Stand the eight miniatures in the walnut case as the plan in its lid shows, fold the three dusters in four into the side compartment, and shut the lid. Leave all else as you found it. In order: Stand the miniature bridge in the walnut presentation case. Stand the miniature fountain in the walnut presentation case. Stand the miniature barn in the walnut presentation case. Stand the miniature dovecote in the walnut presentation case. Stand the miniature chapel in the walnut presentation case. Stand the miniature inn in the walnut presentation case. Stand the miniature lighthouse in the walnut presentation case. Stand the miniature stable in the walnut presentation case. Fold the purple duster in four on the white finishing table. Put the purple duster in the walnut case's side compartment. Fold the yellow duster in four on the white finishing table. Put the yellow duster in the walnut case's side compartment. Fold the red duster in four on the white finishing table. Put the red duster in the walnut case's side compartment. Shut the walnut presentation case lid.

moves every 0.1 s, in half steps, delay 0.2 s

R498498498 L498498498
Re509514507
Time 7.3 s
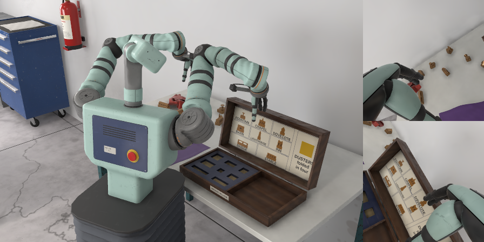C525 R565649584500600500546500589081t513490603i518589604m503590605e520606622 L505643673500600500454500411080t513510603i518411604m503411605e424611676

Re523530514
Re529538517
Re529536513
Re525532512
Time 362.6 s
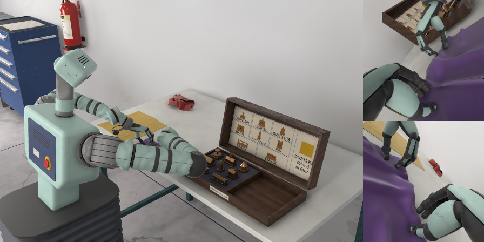C525 R481729658502597526507474596018t512525604i518555605m504556605e506683556 L453729680531595498405531507017t512474604i518445605m503444605e350677708

Rt500497501
Lt501505501
R504502502 Lt501506502
R508502505t500497501
R509502509500498500500t500496501 L500502500500498500500t502507502
R513502513500494500500 L500502500
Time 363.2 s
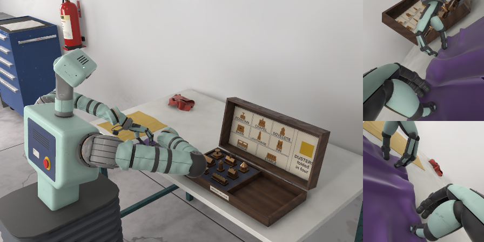C525 R481729658502597526507474596018t513524604i518555605m504556605e506683556 L453729680531595498405531507017t512474604i518445605m503444605e350677708

R519502516500494500500 L498502498500496500500t502508501
R522502520500494500500t499496500
R522504524500492500500e500478522 L498502498500496500500t502509501
R522504528502490500500t498496500 L496502496500494500500
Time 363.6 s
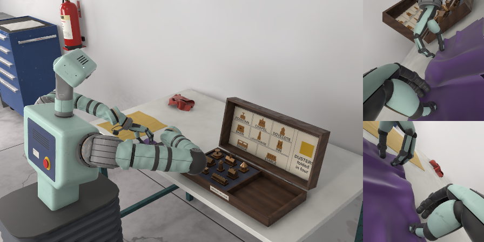C525 R484729661501597525503475597019t514524605i518555605m504556605e506680559 L453729680531595498405531505017t512475604i518445605m503444605e350677708

R521502530502488500500 L495502493500494500500
R521502532500488500500 L495502493500496500500t501508502
R519502534500490500500t498496501 L495502493500496500500
R515502535500490500500 L495504491500494500500t501508502
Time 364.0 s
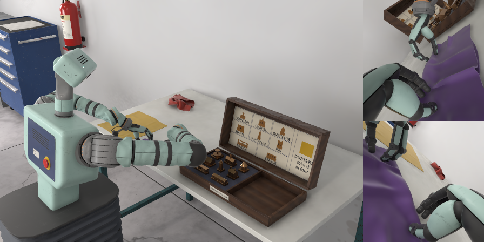C525 R489729667498597526496474597020t514523604i518555605m504556605e506674565 L452729679531595500405531502019t513476604i518445605m503444605e349679707

R511502535500490498500t498497501 L495504491500494500500
R505502537502490498500 L495504491498494500500t502509501
R501504538502490500500t498498501 L493504491
R497504538502490500500 L493504489500496500500t502509501e500504500
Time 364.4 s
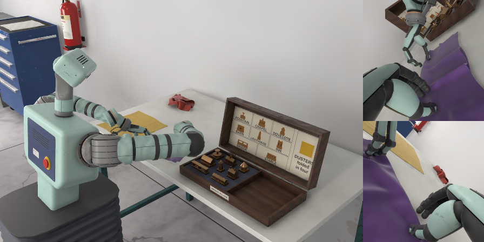C525 R491729675496597525488475596021t513522604i518555605m504556605e504671573 L451729678531595501405531499019t512476605i518445605m503444605e349681707

R493504535502490500500 L493504491500494500500e502506500
R491504535500490498500 L493504489500494502500t502510501e500512498
R487504535500490498500t499498500 L493504489500494502500
R483504533502490500500t500498500 L491504491500494500500
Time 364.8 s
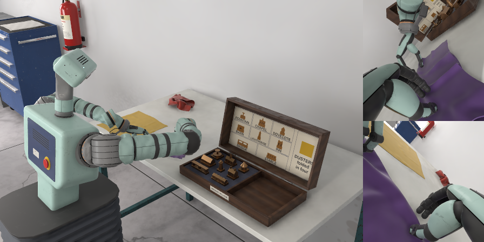C525 R490729683494597525481474595020t512523605i518555605m504556605e500675581 L450729676531595502405531495019t512476604i518445605m503444605e349682707

R479504530502490500500 L491504489
R479504530502490500500 L491502489500496500500t502510502
R477502530502490500500t501498501 L493502489498494500500
R473502530500490500500 L493504487
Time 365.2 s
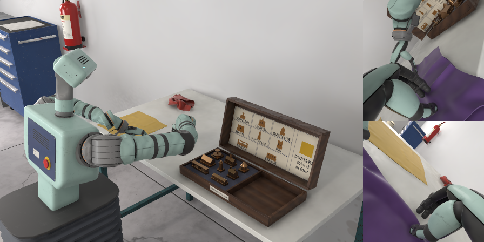C525 R487729690492597524474474593020t511523604i518555605m504556605e494679588 L448729674531595503405531492019t513477604i518445605m503444605e348684706

R471504528500490500500t501498501 L491504487500496500500
R472502526502490500500t502498501 L491504489500494500500
R470502521502492498500 L491504489
R468504521502492498500t502498500 L493504489500496500500
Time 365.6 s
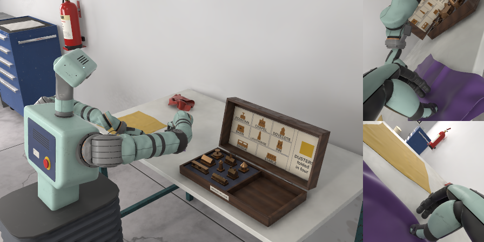C525 R481729697490597523467475591020t512523605i518555605m504556605e488681595 L447728672531595504406531489020t513477605i518445605m503444605e348686705

R468504519502490500500 L493504487500496500500t502509501
R468504517500492500500 L491504487500496500500
R469502515500492500500 L493504489500496500500
R471502511502492500500t501497501 L493504489500496500500
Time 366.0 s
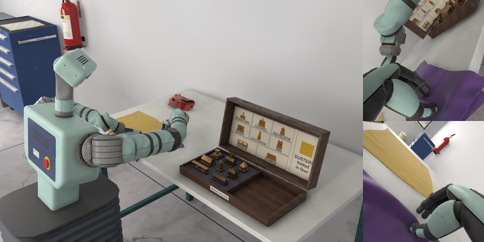C525 R475729701489597523461474588019t513524604i518555605m504556605e482682601 L445728670531595505406531486020t513477605i518445605m503444605e347688705

R473502510502494500500 L493504491
R475502506500496500500 L495504491500498500500
R480502504500496500500t501496501 L497504494
R484502505 L497504494498498502500
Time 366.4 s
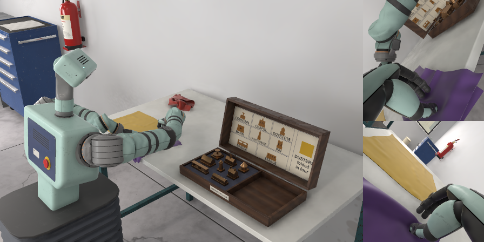C525 R469729704488597523456474586019t513524604i518555605m504556605e478682604 L444729668531595506406531484020t513477604i518445605m503444605e347689704

R488502503502496500500 L497504494t503508501
R490502501 L498504496500498500500
Rt500497501
hold
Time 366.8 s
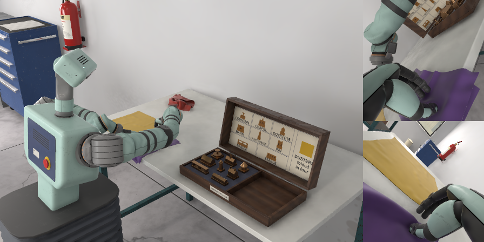C525 R467729705488597522454474585020t513523604i518555605m504556605e476682605 L443729667530595505406530483020t513477604i518445605m503444605e347690704

hold
hold
R498498496t501496500 L498498500
R498490496500502502500i500501500m500501500 L496490504498500504500t502509501i500499500m500499500
R501478494502504502500e519486492 L493478509497500506500
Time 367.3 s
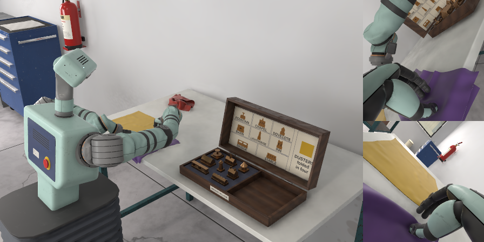C525 R466729705488597522454474585020t513523605i518555605m504556605e476682605 L443729668530595506406531483020t513477604i518445605m503444605e347690704

R501466488502506500500t500497500i500502500m500502500 L491468513499498506500
R498462478502512500500t499501500 L486462523499496508500t498496500
R495462469502518500500t499501500i500502500m500502500 L479462532499494508500t498493499
R493464463504522500500 L474464542497492508500
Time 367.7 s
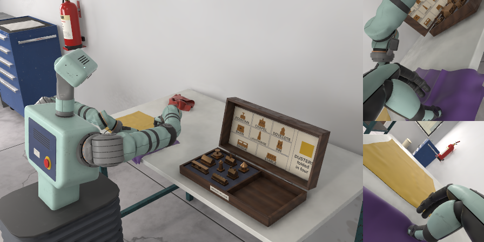C525 R466724704488597523458474587025t513519605i518557605m504557605e483677601 L442724671526596505405526481029t515485605i518444605m503443605e346682706

R491466461504524502500t500499500i500502500m500502500 L474464548497490508500
R490468459502524502500 L473464550499490510500
R488470455502524502500t500498500i500502500m500502500 L473464550499490510500
R486470453504526502500i500502500 L472466548497490508500t500499500
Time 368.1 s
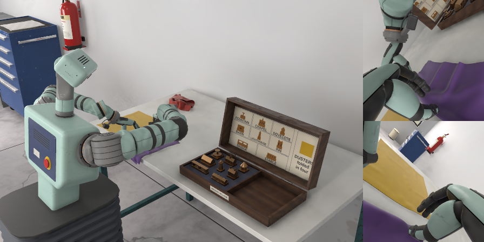C525 R465717697493596528473471592027t513520605i518559605m504559605e492661594 L436717681520598504405520475023t513479604i518444605m503443605e338669707

R484474454504528502500t500498500i500502500m500502500e525514466 L474466548497490508500
R476482456508530501500t500498500i500502500m500502500e519536472 L478472544499488508500
R466492457512530499500 L483478537499488506500
R464498459514532497500t500497500i500503500m500503500 L485482535500488504500
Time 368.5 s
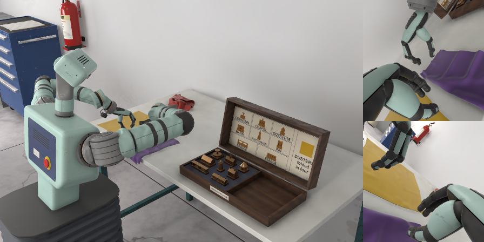C525 R462712688498595532492468595031t513518605i518561605m504561605e498662587 L430710692513599504406514467022t513478604i518444605m503443605e331658705

R462500458514534497500t500498500i500502500m500502500 L485484535500488504500i500501500
R460500458514534497500t500496500i500503500m500503500 L485484533500490504500m500501500
R458502458512532495500t500498500i500501500m500501500e478556516 L485482533498490504500
R460504458512532495500t500496500i500503500m500503500e470558521 L487482533498488504500
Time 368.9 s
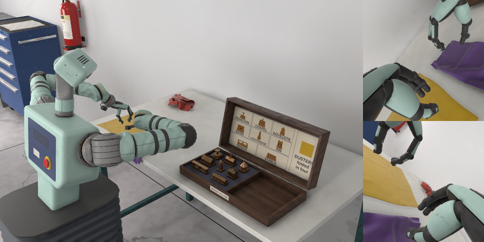C525 R454711679508591541514458590036t513515605i518564606m504564605e497675585 L426706700510599504409511459021t513478604i518444605m503443605e328654703

R460504458512534495500t500498500i500502500m500502500e462568523 L487484531500488504500
R460504456512534495500t500496500i500504500m500504500e450578522 L485484531500488504500t500499500
R458506458512532495500t500498500i500502500m500502500e440588517 L485484531500488504500
R459510460515530493500t500496500i500504500m500504500e431590512 L487484529500490504500
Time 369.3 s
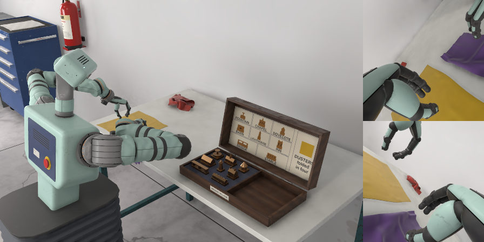C525 R446711671522586547534449579042t513512605i518566606m504566605e489690589 L423703708507600503413507451021t513478604i518445605m503444605e326651702

R459518462517528489500t500498500i500502500m500502500e427586506 L490486527498490504500
R461528468520526484500t500497500i500503500m500503500e428574500 L492488521498488504500
R462534473520522480500i500502500 L495490516500488502500
R462536475520520480500t500497500i500503500m500503500 L495490514500490502500
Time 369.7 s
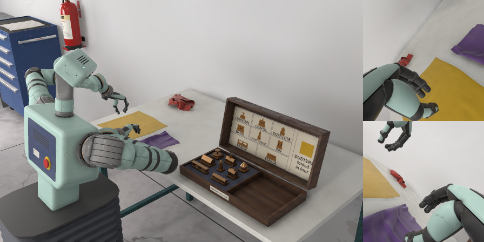C525 R438714663537578551546437563048t512509605i518570606m504570605e474708590 L420701714504600502417504444020t513477604i518445605m503444605e325649702

R464536475520518480500t500497500i500503500m500503500 L495490512498490504500
R466536475522518480500t500497500i500503500m500503500e438552480 L495490512498490504500
R470536477522516480500t500497500i500503500m500503500e438548476 L497492512498492502500
R479534484522512478500e456532480 L497492510500494502500
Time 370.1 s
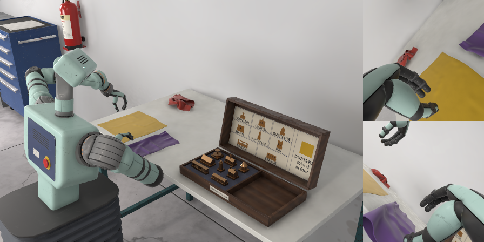C525 R431721658556562555543421544054t512506605i518573606m504573605e460720587 L419699718501600500422501438020t513477604i518445605m503444605e326649702

R489534491522506476500e473520486 L497494506
R496532496522500476500e485514487 L498496502
R504528500520498478500e489510489 L498496502
R517518512514500483500e497504494
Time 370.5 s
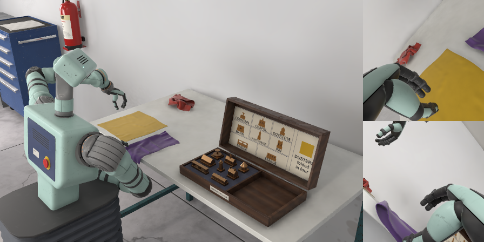C525 R428729655569541559531409526059t512504605i518575606m504575605e453726583 L419698720500600500424500435020t513477604i518445605m503444605e326649702

R526510520507500491500e504500500 L498496498
R526504520505500494500e508496503 L498496498
R523500516e508496503
R517498512502500498500e506496503
